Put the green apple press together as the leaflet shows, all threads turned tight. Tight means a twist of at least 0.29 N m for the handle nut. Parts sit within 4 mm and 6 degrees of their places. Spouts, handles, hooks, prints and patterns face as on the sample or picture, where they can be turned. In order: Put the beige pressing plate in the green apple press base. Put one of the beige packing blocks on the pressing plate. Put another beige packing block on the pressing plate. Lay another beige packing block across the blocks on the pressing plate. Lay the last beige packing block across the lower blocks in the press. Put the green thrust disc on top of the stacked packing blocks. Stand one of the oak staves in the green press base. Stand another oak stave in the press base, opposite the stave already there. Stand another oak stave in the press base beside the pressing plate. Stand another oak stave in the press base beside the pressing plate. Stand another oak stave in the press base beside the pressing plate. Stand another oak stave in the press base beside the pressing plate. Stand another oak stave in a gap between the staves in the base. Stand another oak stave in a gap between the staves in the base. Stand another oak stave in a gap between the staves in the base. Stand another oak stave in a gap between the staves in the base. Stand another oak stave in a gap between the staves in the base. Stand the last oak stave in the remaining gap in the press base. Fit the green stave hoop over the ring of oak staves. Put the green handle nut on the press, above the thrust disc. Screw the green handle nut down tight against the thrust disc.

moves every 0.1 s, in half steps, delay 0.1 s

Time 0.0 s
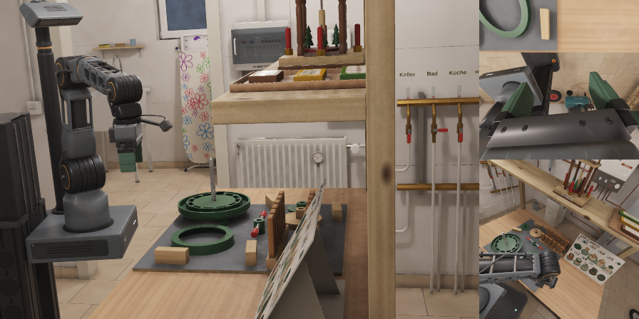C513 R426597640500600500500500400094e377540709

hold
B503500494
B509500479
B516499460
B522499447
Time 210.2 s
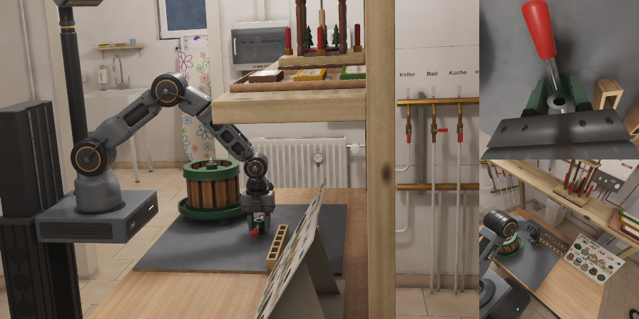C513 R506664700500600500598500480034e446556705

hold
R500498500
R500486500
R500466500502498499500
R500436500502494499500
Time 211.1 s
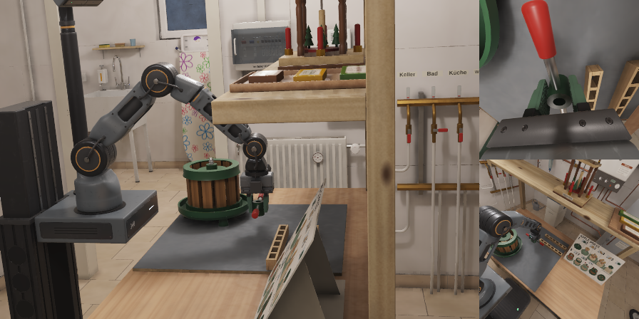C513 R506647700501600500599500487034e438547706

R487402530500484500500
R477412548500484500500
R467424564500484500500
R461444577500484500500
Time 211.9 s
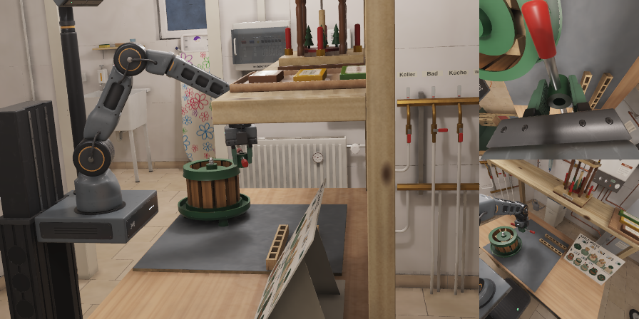C513 R494616724501600500600499510034e417532715

R460470581503488501500
R470478561500490500500
R481486538500494500500
R491492518
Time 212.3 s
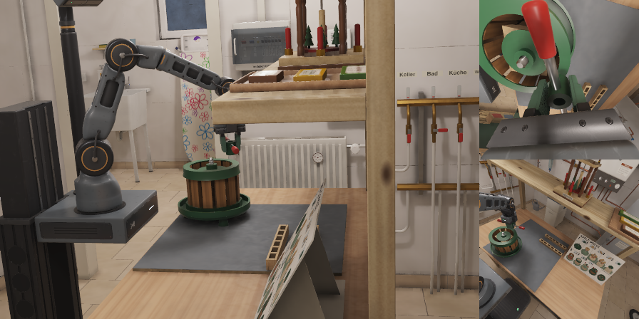C513 R486610740501600500598499518034e410529719

hold
hold
hold
R486500503
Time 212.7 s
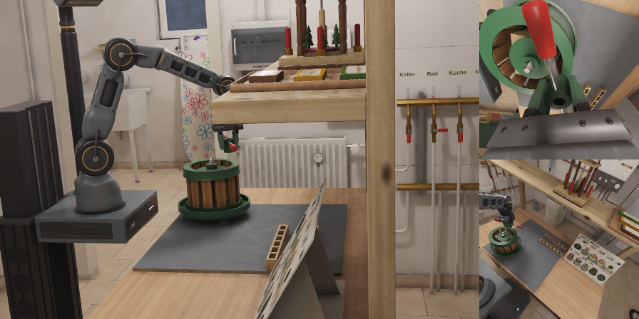C513 R484609742501600501598499519034e409529719

R468500507
R444500511
R432504511
R442508510
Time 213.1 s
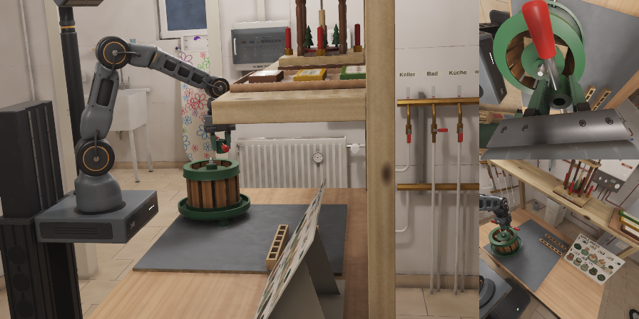C513 R476610744501600501598499519034e404527718

R464512506499500503500
R484518503
R496520501
R500518500
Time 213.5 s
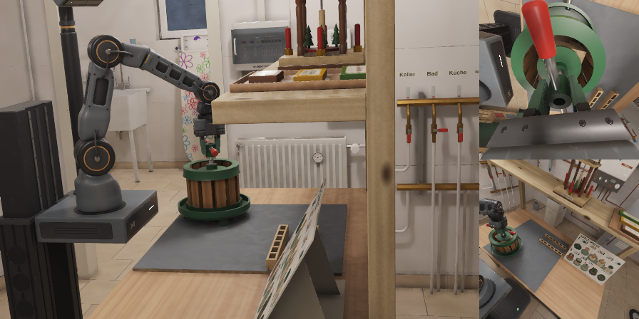C513 R469614745500600500598500519034e399526717

R500516500
hold
hold
R500506500500530500500
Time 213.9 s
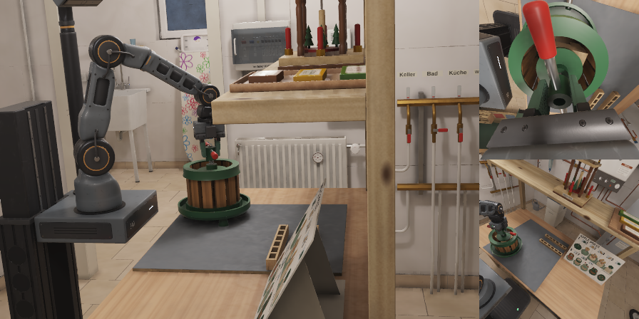C513 R469615745500600500598500519034e400526718

R500506500500564500500
R500506500500588500500
R500504500500598500500
R500504500500604500500
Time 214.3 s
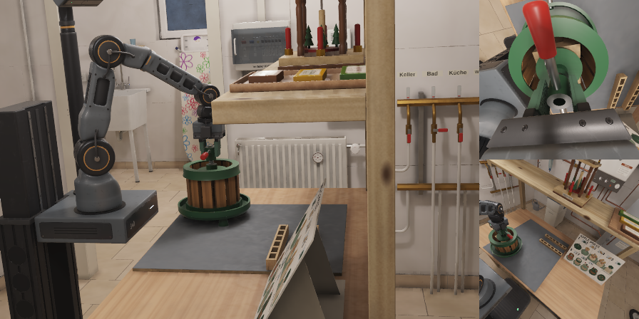C513 R470615745500600500596500471034e400526718

R500504500500602500500
R498502501498604501500
R498502501498604501500
R498502501498604501500
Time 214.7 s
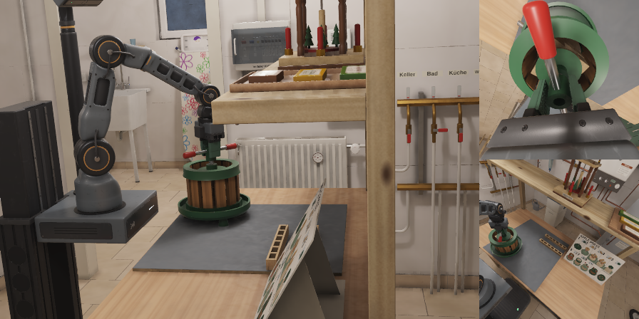C513 R470616745500600500549500413034e400526718

R498502501498600501500
R498500501498592501500
R499502503498580501510
R499502503498548501508
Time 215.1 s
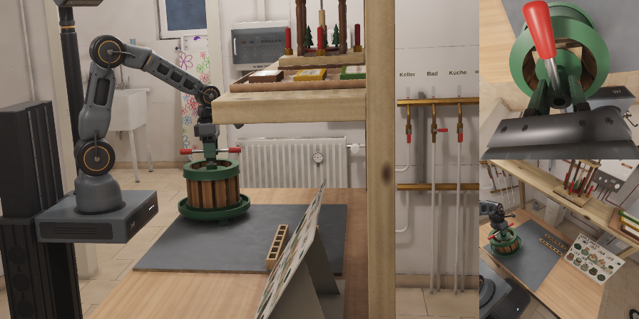C513 R470616745500600500481500402034e400526718

R497502503498518501500
hold
R500498500
R501484497
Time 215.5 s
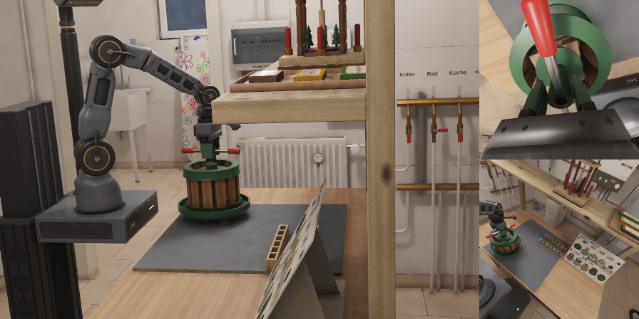C513 R469616745500600500467500405042e400526718

R502470499
R503456501
R508450504
R527466512
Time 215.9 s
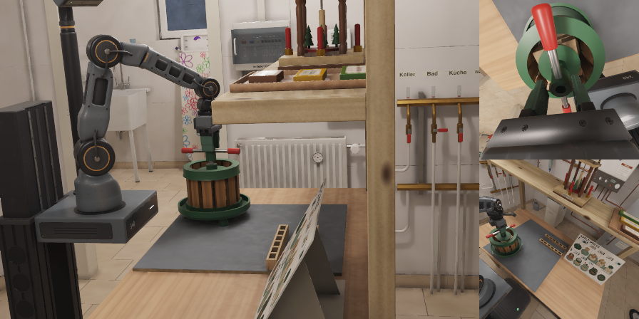C513 R470609745500600499468500405042e398526717

R549486519500500500460
R569500527500500500460
R578506530502500499460
R565522522502500499464
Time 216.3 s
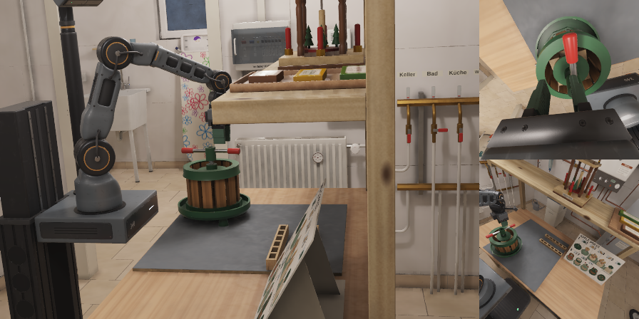C513 R481606750500600499468500405031e405528720

R548538509
R527542499500500500500
R513534495
R505520496
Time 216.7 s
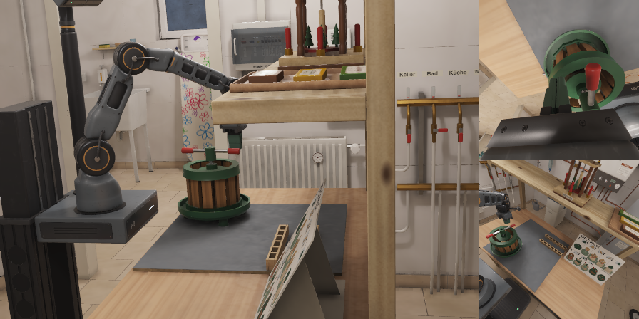C513 R490613752500600500468500405000e416533724

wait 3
R500500500
hold
hold
R502500487
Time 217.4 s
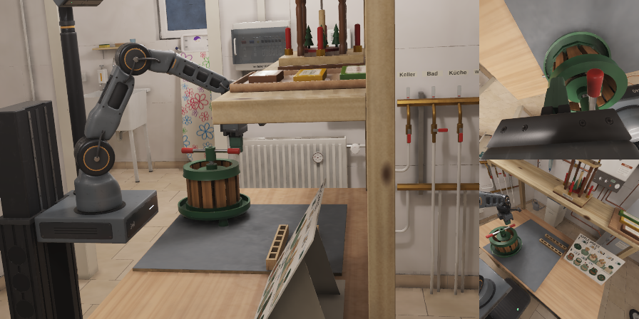C513 R490614751500600500468500405000e418533724

R505500471
R505500458
R501500453
R495500449500502500500
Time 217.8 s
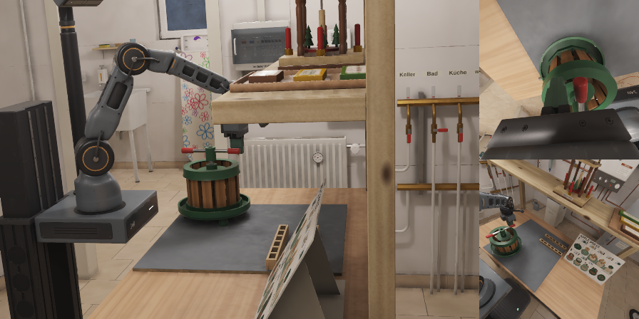C513 R491615745500600500468500405000e417533722

R489498443
R475500435500502500500
R459500430500504500500
R435500434
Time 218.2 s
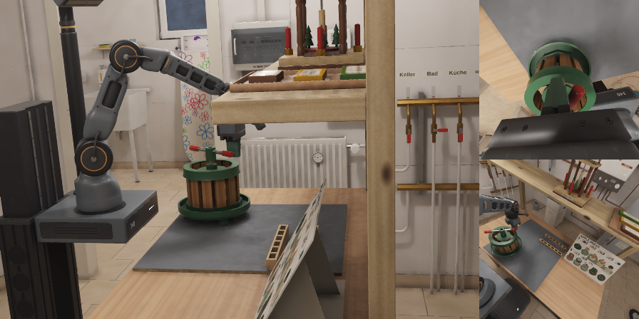C513 R487615733500600500466500406000e414531718

R413500443500504500500
R396500468500504500500
R391498496498504501500
R395500526498504501500
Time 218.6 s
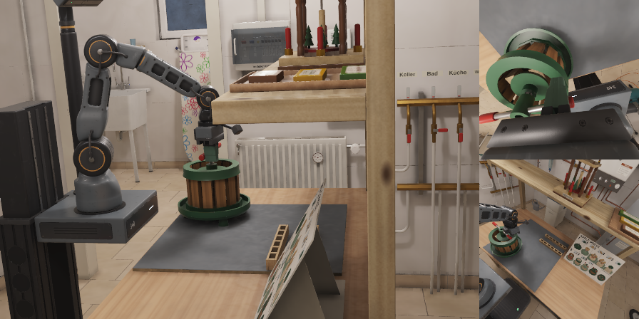C513 R469615723500600501463501407000e398526713

R403500551499504503500
R421500576501504502500
R444500594500504500500
R470500608500504500500
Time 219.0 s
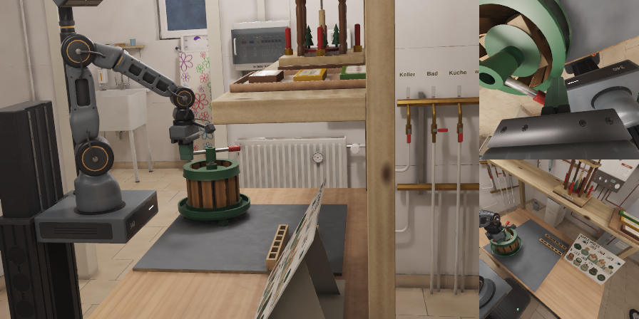C513 R450615735501600500460500408000e381524711

R499500613501504502500
R529502608501504502500
R554502600503506501500
R577502581
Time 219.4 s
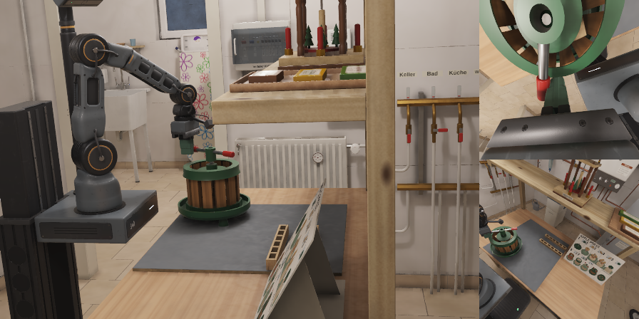C513 R451615757500600499458499409000e388525714

R595502560502504499500
R608502530500504500500
R611502502500504500500
R608500469502504499500
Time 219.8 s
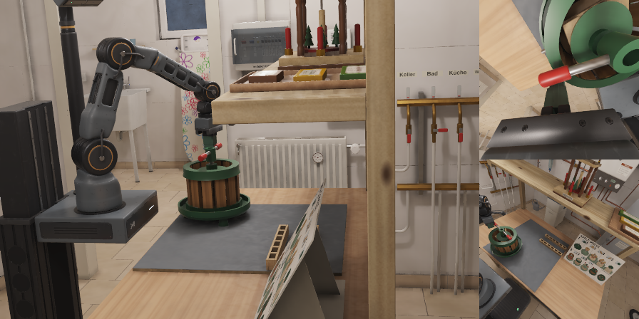C513 R471615767499600499455499411000e405529725

R597502445501504497500
R578502420501504497500
R555500403500504500500
R526500392500504500500
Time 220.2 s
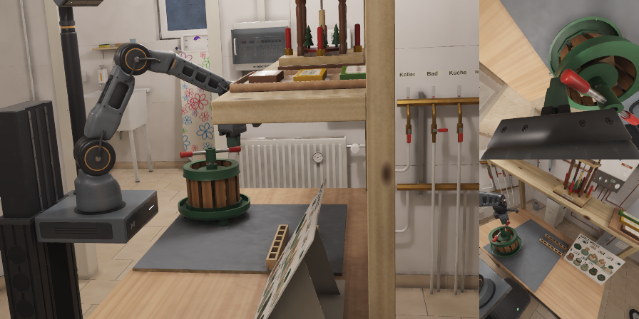C513 R490615754500600500452500412000e417533726

R496502391499504498500
R467500397499504498500
R443500408500504500500
R419500426500504500500
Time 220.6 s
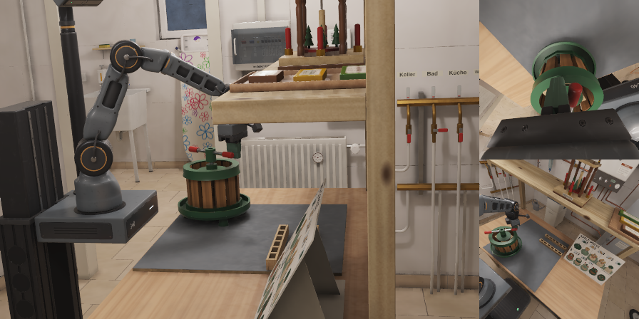C513 R489616734500600500450500414000e414531718

R404500449498506501500
R393500480
R392500506498504501500
R396498536500504500500
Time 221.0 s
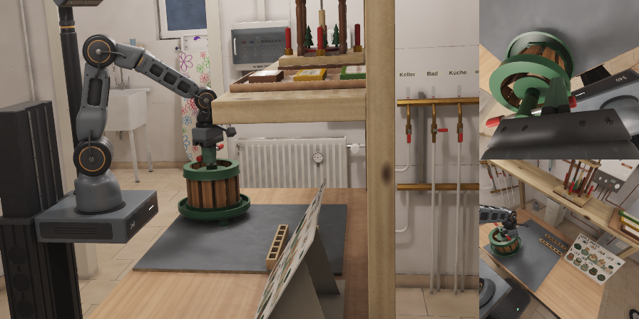C513 R467616723500600500447500415000e397525713

R408498559500504500500
R429500582501504502500
R452502599501504502500
R481500610501504502500
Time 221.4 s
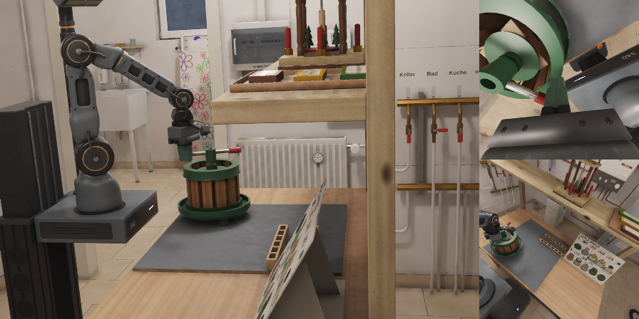C513 R449616736501600500444500417000e381524711

R507500612501504502500
R537502606501506502500
R561502595
R575502571502504499500
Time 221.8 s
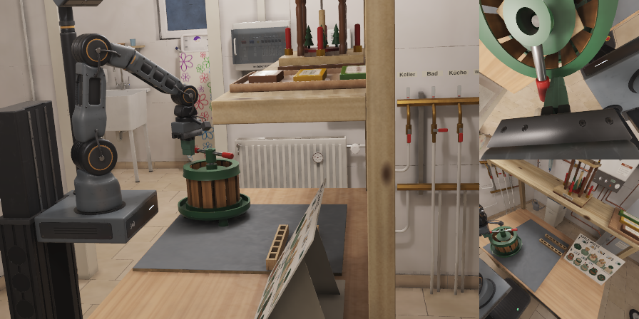C513 R452616758500600499441499419000e390525715

R580502546502504499500
R573502521
R564502507502502499500
R551500499
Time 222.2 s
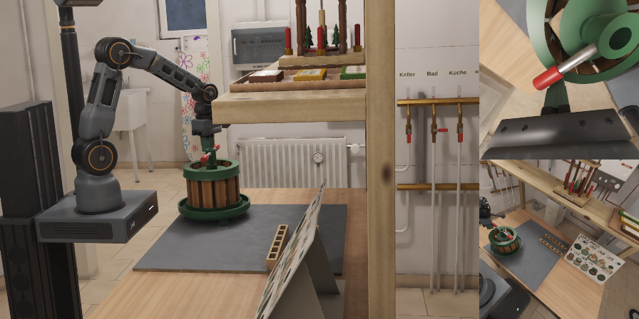C513 R467616767500600500439500420000e404528725

R537500496
R520500497
hold
hold
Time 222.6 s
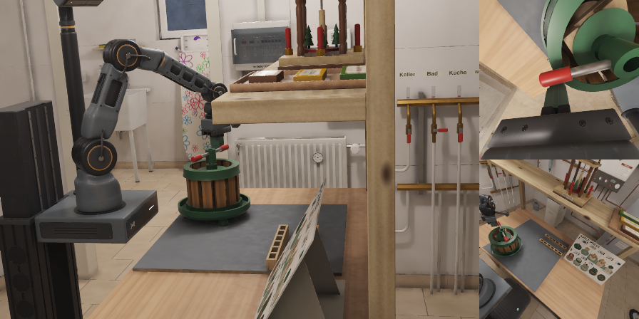C513 R474616766500600500439500421000e409530727

hold
R514500497500502500500
R528500490
R546500480500502500500
R555500470500502500500
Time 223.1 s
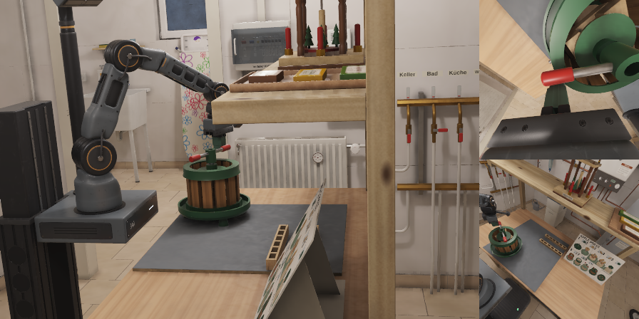C513 R477616766500600500438500421000e411531727

R560500452500504500500
R557502432
R543502411499504498500
R522502399499504498500
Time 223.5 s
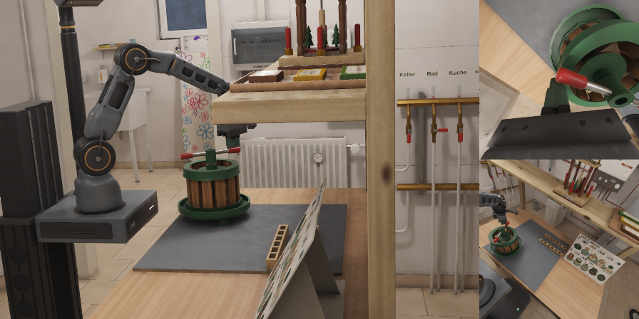C513 R489616756500600500437500423000e418534725

R492500393500504500500
R468500397500504500500
R444500411500504500500
R422500428498504501500
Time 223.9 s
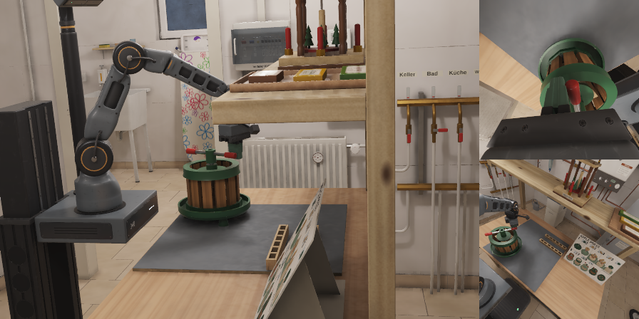C513 R489617734500600501434501425000e414531718

R405500451498504501500
R396498475498504501500
R391500504500504500500
R397500532500504500500
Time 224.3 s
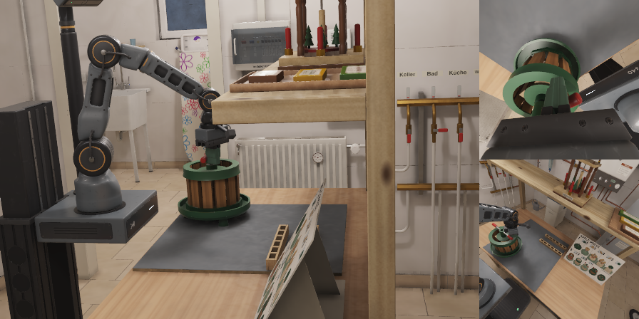C513 R470617723500600500432500427000e397526713

R410500559498504501500
R426500579499504503500
R451500595501504502500
R473500605501504502500
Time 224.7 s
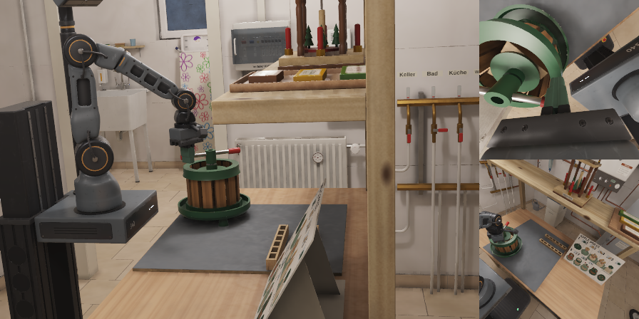C513 R451617733501600499430500429000e382524711

R502500609501504502500
R529502608503504501500
R557502597502504499500
R578502579502504499500
